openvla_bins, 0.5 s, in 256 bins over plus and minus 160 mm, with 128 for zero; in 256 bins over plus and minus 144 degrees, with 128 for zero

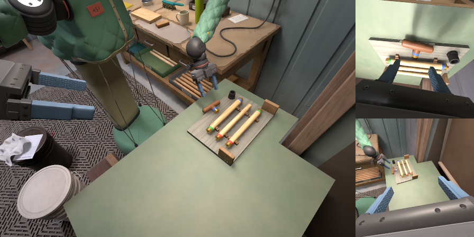R -169 -38 308, 80 8 59, 49 48 -73, 110. L 155 -135 861, 36 84 41, 83 -49 27, 69. Camera 752, -9 -60 -80

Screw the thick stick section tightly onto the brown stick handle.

128 128 128 128 128 128 255 142 163 148 128 128 128 106
